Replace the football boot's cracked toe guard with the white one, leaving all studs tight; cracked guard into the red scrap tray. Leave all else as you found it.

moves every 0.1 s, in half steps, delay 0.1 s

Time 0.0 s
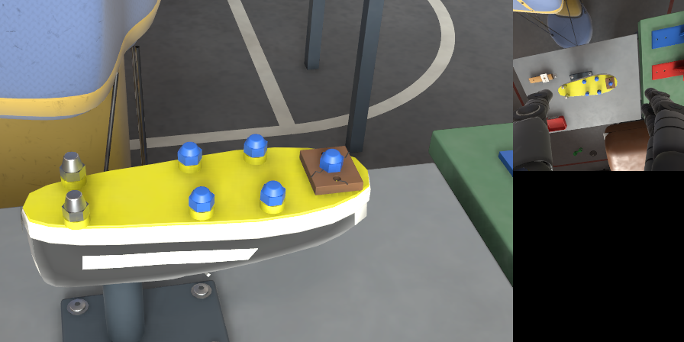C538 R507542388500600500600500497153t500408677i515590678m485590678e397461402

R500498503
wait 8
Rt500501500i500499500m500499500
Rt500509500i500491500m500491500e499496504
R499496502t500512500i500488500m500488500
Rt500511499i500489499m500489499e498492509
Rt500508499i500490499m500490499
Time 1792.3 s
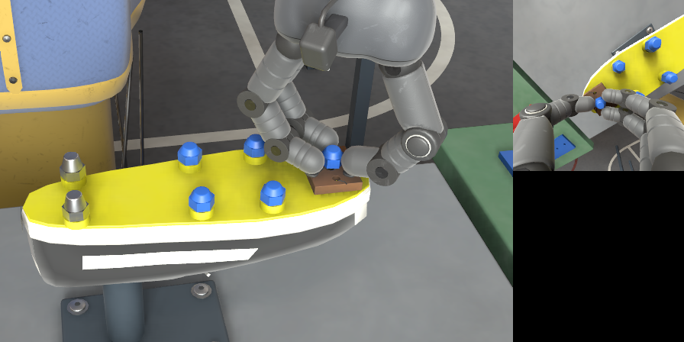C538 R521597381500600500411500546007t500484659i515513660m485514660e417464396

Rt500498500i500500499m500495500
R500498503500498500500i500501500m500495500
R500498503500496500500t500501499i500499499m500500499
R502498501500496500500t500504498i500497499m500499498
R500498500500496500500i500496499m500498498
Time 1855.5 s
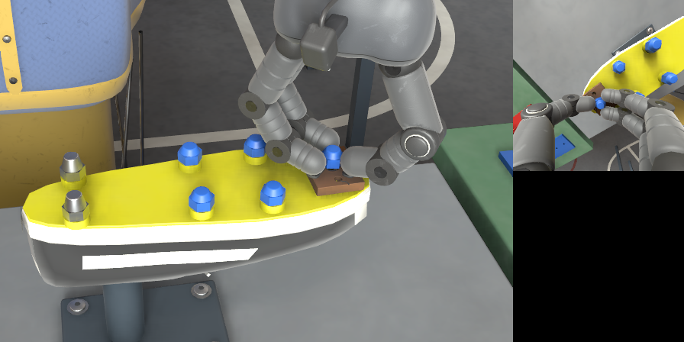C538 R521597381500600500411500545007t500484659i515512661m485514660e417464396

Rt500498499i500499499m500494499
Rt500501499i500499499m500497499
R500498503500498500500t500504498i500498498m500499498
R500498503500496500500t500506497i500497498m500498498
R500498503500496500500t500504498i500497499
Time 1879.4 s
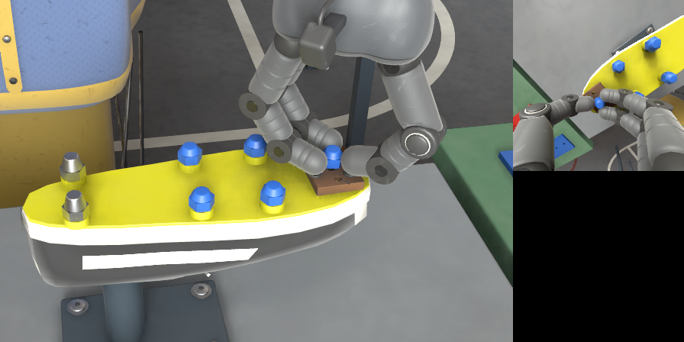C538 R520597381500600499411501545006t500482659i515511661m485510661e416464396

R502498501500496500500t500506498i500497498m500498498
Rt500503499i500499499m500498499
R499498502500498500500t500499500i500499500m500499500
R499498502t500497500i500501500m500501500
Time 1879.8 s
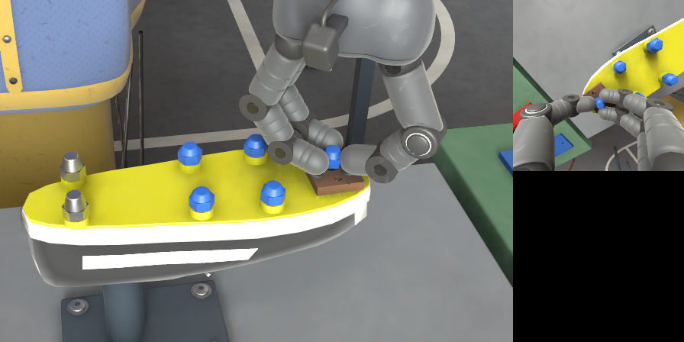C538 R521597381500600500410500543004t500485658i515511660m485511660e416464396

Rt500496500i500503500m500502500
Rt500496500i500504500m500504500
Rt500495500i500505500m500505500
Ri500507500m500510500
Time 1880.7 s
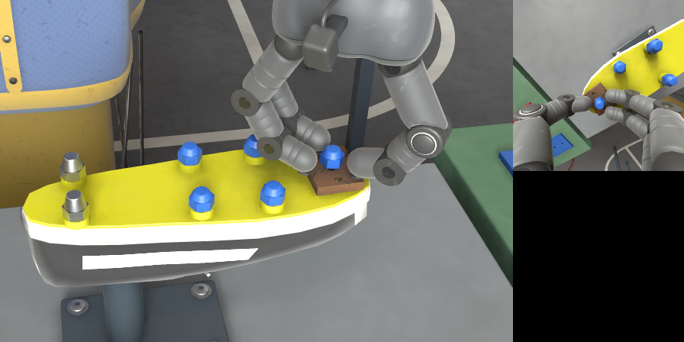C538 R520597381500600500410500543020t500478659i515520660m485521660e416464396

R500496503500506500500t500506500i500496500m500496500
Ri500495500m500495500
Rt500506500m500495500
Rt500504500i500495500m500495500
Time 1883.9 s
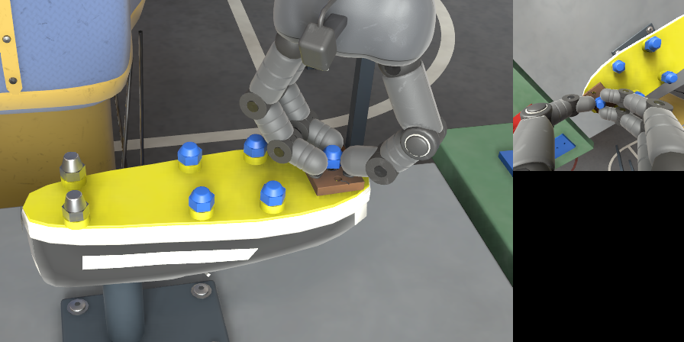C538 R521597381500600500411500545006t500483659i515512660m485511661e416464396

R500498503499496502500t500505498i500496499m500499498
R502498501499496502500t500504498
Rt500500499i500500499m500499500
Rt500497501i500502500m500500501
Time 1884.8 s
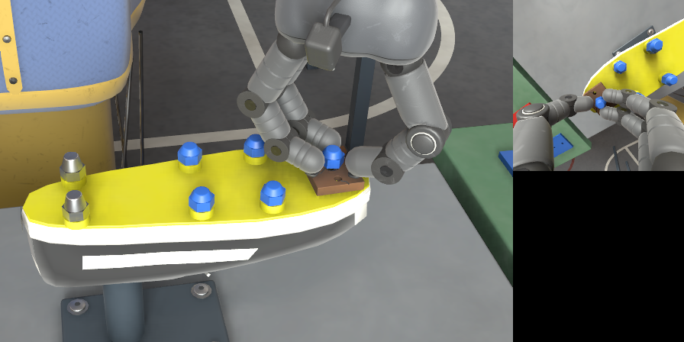C538 R521597381500600500410500543015t500479659i515517660m485515661e417464397

Rt500499499m500505499
Rm500501500
hold
Rm500499500
hold
R499498502500504500500t500504500i500496500m500496500
Rt500505500i500495500m500495500
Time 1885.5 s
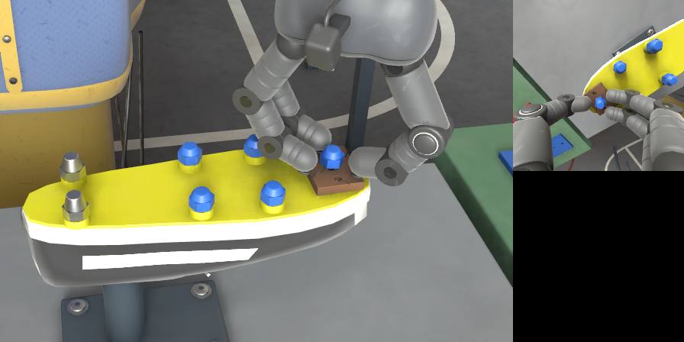C538 R521597381500600500410500543021t500478658i515521660m485521660e417464397

Ri500495500m500495500
Rt500503500i500495500m500495500
Rt500503500i500495500m500495500
Rt500503500i500495500m500495500
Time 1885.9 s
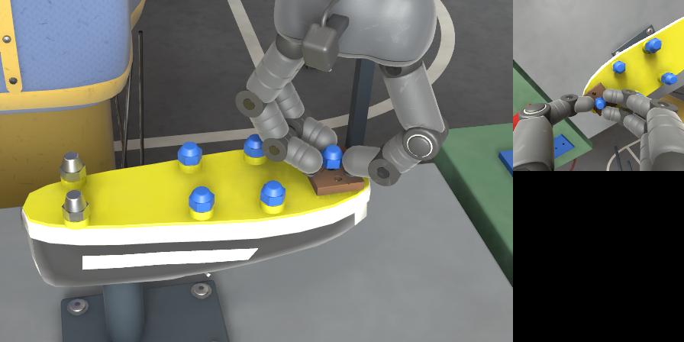C538 R521597381500600500410500545010t500483658i515515660m485515660e417464396

R500498503t500503500i500495500m500495500
Rt500499500i500495500m500495500
Rt500498500i500500499m500494500
R500498503500498500500t500502499i500499499m500498499
R500498503500496500500t500505498i500498498m500498498
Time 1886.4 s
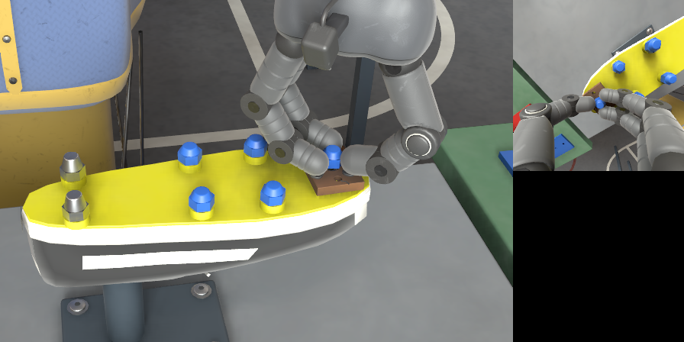C538 R520597381500600500410500544005t500483659i515511661m485510661e417464396

Rt500504498
Rt500500499i500499500m500499500
Rt500497500i500501500m500500501
Rt500496500i500503500m500502500
Rt500495500i500504500m500503500
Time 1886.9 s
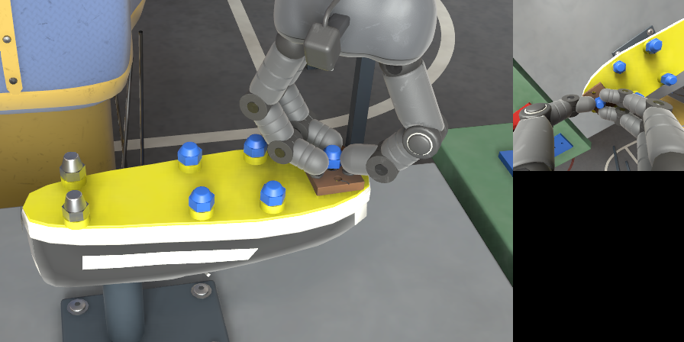C538 R520597381500600500410500543006t500483658i515511660m485511661e417464396

Rt500495500i500505500m500505500
Ri500509500m500511500
Rt500499500i500506500m500508499
Rm500504499
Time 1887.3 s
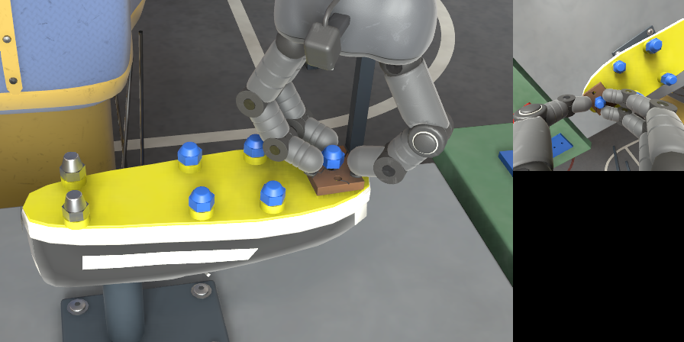C538 R521597381500600500410500543019t500477658i515519660m485519661e417464396

hold
hold
R500498500
R500500500498502499500t500505501i500495500m500495500
R500500500498504499500t500506501
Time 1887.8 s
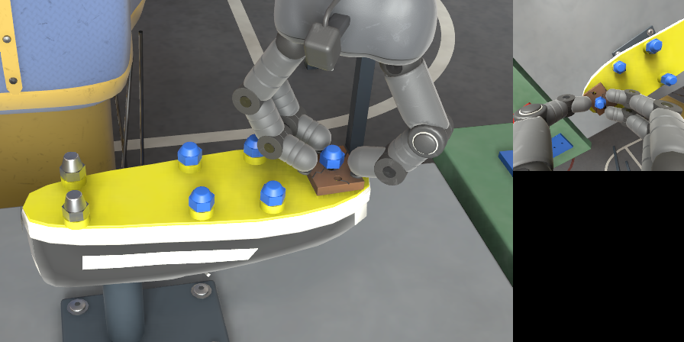C538 R521597380500600500410500543019t500479659i515520660m485520660e417464396

Rt500506500i500495500m500495500
R500498503t500504500i500495500m500495500
Rt500503500i500495500m500495500
Rt500498500i500495500m500495500
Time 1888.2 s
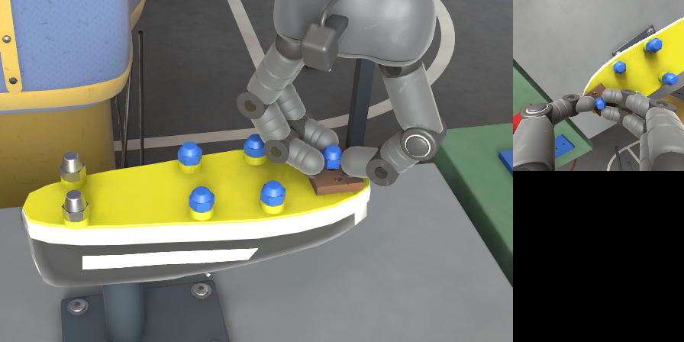C538 R521597380500600499410500545008t500484659i515514660m485515660e417464396

Ri500494500m500494500
Ri500500499m500494499
Rt500501499i500499499m500499499
R502498501500498500500t500504498i500498498m500498498
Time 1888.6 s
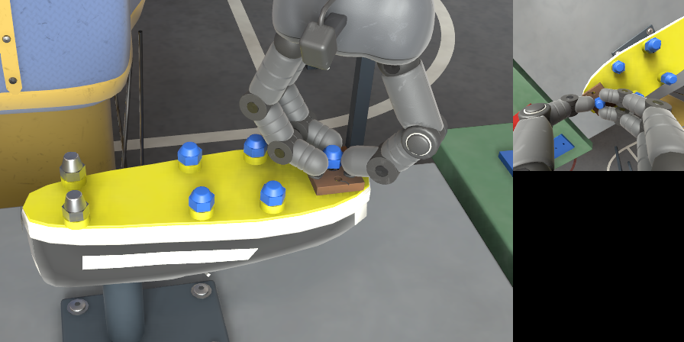C538 R520597381500600499410500544006t500482659i515511661m485511661e417464396

R502498501500496500500t500506498i500496498m500497498
Rt500504498m500497498
Rt500500499i500499500m500499500
Rt500497500i500501500m500501500
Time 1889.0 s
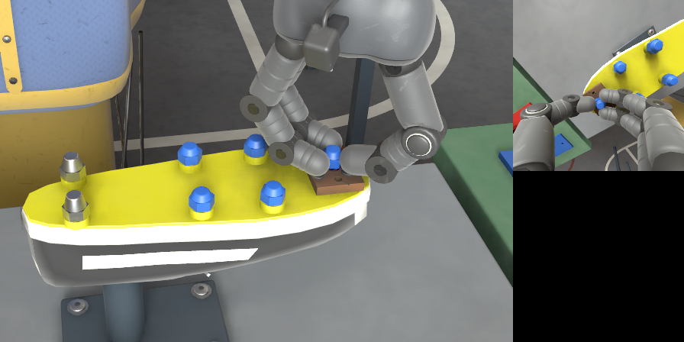C538 R521597381500600499410500543004t500485658i515510660m485511660e417464396

Rt500496500i500503500m500502500
Rt500495500i500504500m500504500
Rt500495500i500505500m500505500
Ri500509500m500509500
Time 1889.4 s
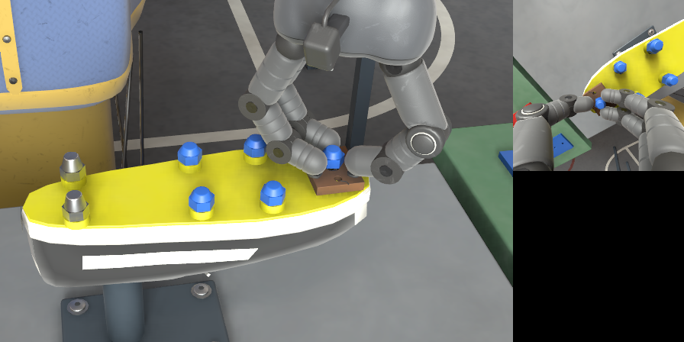C538 R521597381500600499410500543012t500480658i515514660m485514661e417464396

R499498502i500507500
Ri500504500m500504500
Rt500500501
Rm500499500
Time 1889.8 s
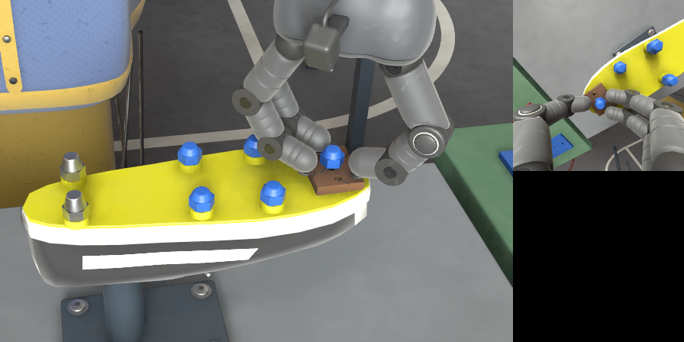C538 R521597380500600499410500543021t500477659i515521660m485521661e417464396

hold
R500498503500502500500
R500498503500504500500t500504500i500496500m500496500
Rt500505500i500495500m500494500
R499498502t500505500i500495500
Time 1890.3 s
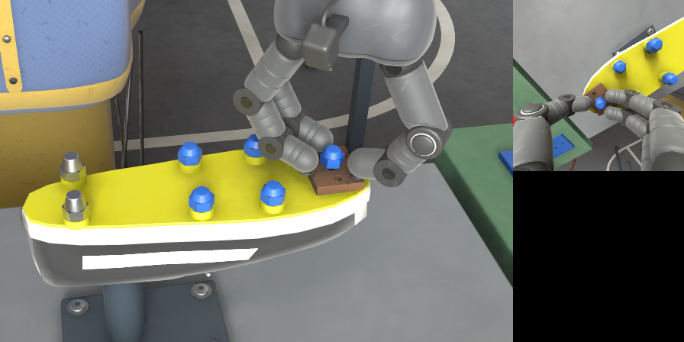C538 R521597381500600500410500545015t500480659i515518660m485518661e417464396

Rt500504500i500495500m500494500
Rt500503500i500495500m500494500
Rt500503500i500495500m500494500
Rt500499499i500495499m500494499
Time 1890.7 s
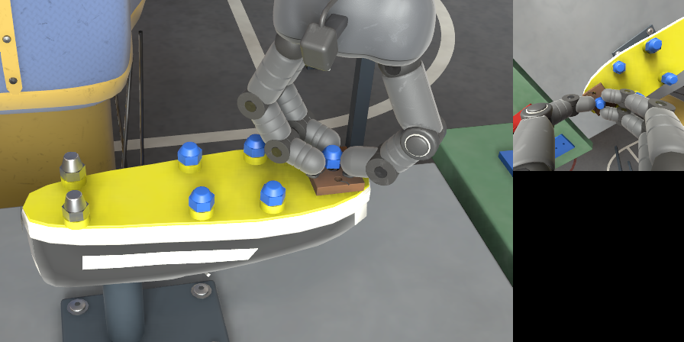C538 R521597381500600500410500544007t500484659i515513660m485513661e416464396

Ri500495500m500494499
Rt500502498i500499499m500498498
R502498501500498500500t500505498i500499499m500497498
Rt500507497i500498498m500496497
R502498501500498500500t500504498i500498499m500497498
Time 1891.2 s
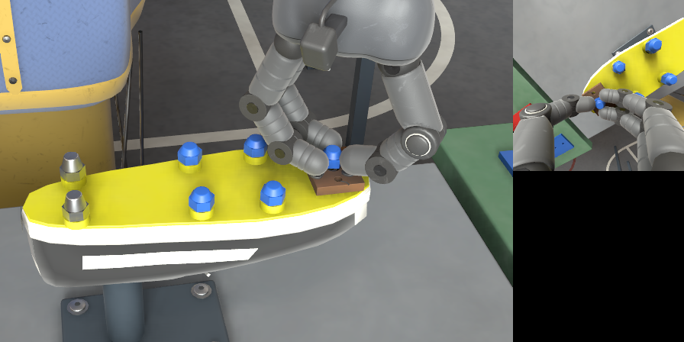C538 R521597381500600500410500544004t500485658i515510660m485511661e416464396

R499498502500498500500t500500499i500499499m500499499
Rt500498500i500501500m500501500
Rt500497500i500502500m500502500
Rt500496500i500504500m500503500
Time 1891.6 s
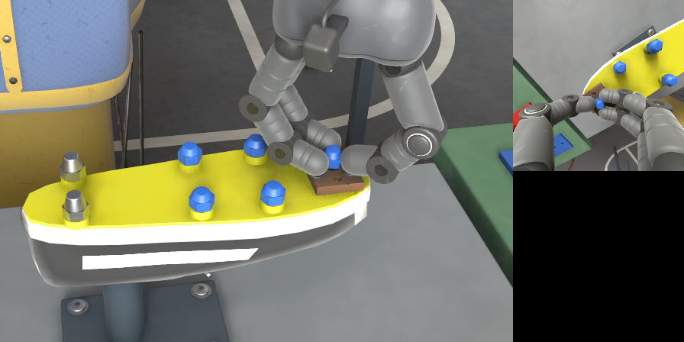C538 R520597381500600500410500543006t500483658i515511660m485512661e416464396

Rt500495500i500505500m500504500
Rt500495500i500509500m500509500
R500498503t500498500i500507500m500510499
Rm500507499
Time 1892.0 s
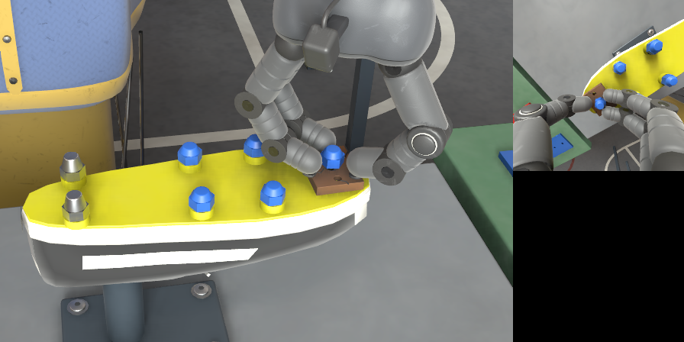C538 R520597380500600500410500543020t500478658i515519660m485520660e416464396

Rm500501500
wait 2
R500498503500502500500m500499500
R500498503500504500500t500504500i500497500m500497500
Rt500505500i500495500m500495500
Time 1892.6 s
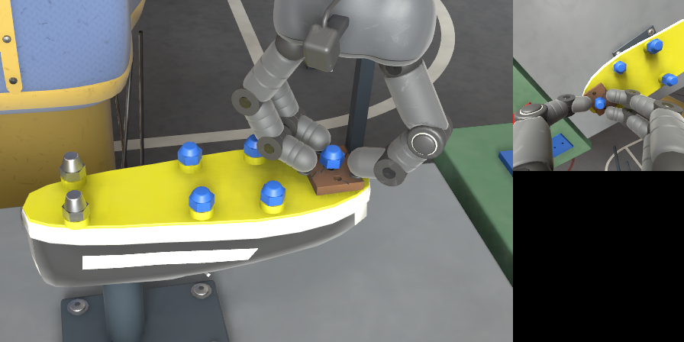C538 R521597381500600500410500544020t500478658i515521660m485521660e417464396

Ri500495500m500495500
Rt500503500i500495500m500495500
Rt500503500i500495500m500495500
Ri500495500m500495500
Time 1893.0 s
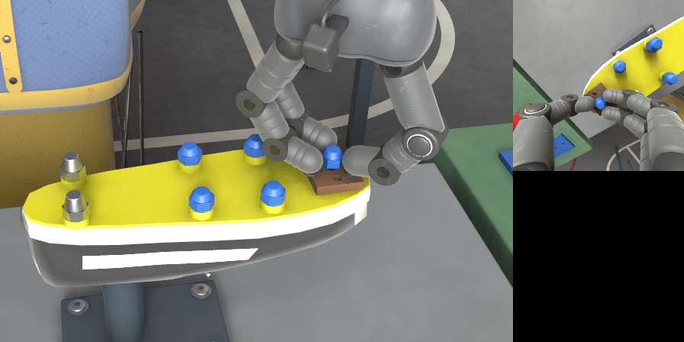C538 R521597381500600500410500544010t500483658i515515660m485515660e417464396

Rt500500501i500495500m500495500
Rt500498500i500500499m500495500
Ri500501500m500494500
R500498503500498500500t500502499i500498499m500499499
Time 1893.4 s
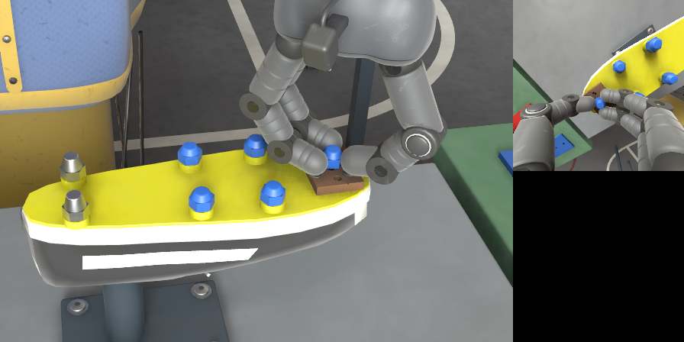C538 R521597381500600500410500544006t500483659i515512661m485511661e416464396

Rt500505498i500496499m500498498
R502500501500498500500i500495498m500498497
R502498501500498500500t500502498i500499498m500500498
Rt500497500i500505500m500505500
